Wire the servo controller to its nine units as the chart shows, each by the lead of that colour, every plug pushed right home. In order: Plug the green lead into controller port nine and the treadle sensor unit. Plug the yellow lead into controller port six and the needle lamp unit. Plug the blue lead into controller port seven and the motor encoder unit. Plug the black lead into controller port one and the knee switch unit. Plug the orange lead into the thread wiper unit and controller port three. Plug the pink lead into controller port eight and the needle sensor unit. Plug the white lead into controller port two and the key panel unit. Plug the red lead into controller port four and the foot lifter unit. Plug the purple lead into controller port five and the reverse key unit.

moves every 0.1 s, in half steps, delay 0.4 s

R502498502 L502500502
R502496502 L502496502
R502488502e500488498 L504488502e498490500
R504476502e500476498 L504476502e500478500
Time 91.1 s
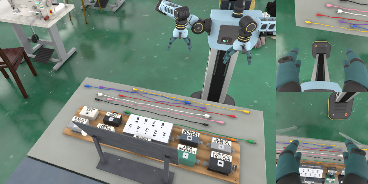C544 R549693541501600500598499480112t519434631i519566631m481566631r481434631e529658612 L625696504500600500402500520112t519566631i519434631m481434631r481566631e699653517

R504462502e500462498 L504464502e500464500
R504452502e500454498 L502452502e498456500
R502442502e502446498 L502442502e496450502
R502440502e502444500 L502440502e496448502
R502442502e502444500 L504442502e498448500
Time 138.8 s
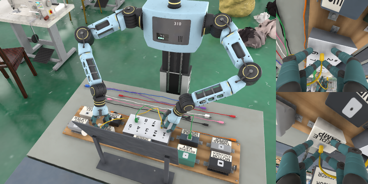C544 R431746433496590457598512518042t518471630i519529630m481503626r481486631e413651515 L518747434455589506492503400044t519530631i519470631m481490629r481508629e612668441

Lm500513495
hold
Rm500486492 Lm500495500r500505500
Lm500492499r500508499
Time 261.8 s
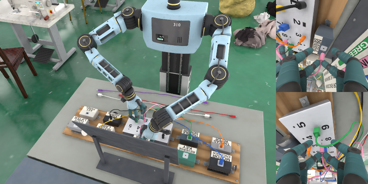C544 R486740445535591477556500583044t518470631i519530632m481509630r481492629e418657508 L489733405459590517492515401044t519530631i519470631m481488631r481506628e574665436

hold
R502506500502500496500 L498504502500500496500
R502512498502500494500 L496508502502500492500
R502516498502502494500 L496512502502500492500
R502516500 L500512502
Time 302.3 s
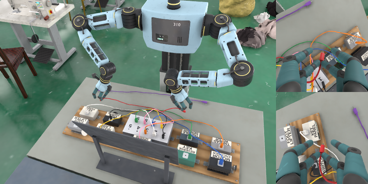C544 R422732480468595498554520582043t518471631i519530632m481505628r481489631e409642541 L540726448528596496561479424045t519530631i519469631m481488631r481505628e597659433

R446482451478506474500 L398496477484476534500
R446492451480506474500 L396502477484476534500
R447498449480506474500 L396504475482474534500
R447504449478506476500 L394504475482474534500
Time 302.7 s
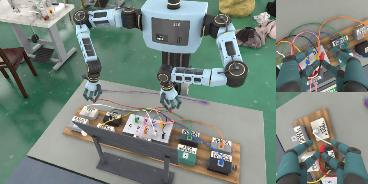C544 R413727471483598487561521577043t518471631i519530632m481505628r481489631e410641547 L522721444510599490576485436045t519530631i519469631m481488631r481505628e589659432

R447508449478508476500 L394504475482476536500e448542525
R445514449478508476500 L398514479482476536500e454576546
R445520447480508476500 L410532481484476534500e459598564
R447532445480506480500 L438566487486480528500e477600570
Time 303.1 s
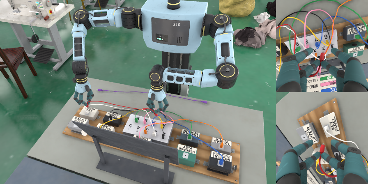C544 R405726464496597478566519573043t518471631i519530632m481505628r481489631e409641546 L505721440496598482585494448045t519530631i519469631m481488631r481505628e582661434

R451542449484504484500 L468594494488486522500e493588568
R466546464490504490500 L492594498492492514500e503564552
R484540480494502496500 L502574502e504540536
R498526494 L506544502
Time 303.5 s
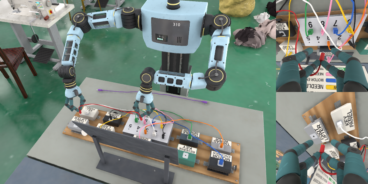C544 R394729453512593465572516567043t518471631i519530632m481505627r481489631e409643536 L484724435479593470593509463045t519530631i519469631m481488631r481505628e572676443

hold
L504506502498500500500
hold
hold
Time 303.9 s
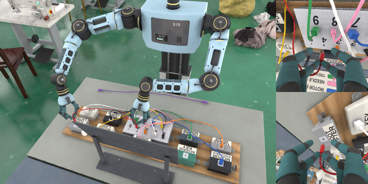C544 R388736446517590459575515565043t518471631i519530632m481505627r481489631e410647528 L481738434474590465593515468045t519530631i519469631m481488631r481505628e572684450

R502498502
hold
L504498502
hold
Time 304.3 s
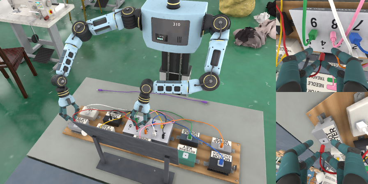C544 R388737446517589458575516565043t518471631i519530632m481505627r481489631e410648527 L481741434474590464593515468045t519530631i519469631m481488631r481505628e572685451

hold
L504498500
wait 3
R506506500 L500508502504500502500
R508512498502500500500 L498516502508500502500
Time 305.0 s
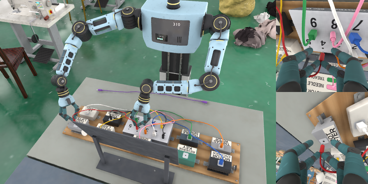C544 R388737446517589459575516565043t518471631i519530632m481505627r481489631e410648528 L482740434474590464593515468045t519530631i519469631m481488631r481505628e573685451

R508516498 L498520502
R506516498 L502518502
R504514500 L502516502
R502512502 L502514502
L502510502
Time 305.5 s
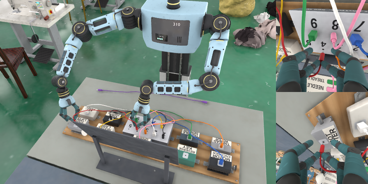C544 R388739446517590459575516565043t518471631i519530632m481505627r481489631e410649526 L481743434473591467593516468045t519530631i519469631m481488631r481505628e572685451

R502506502 L502508502
L502506500
hold
hold
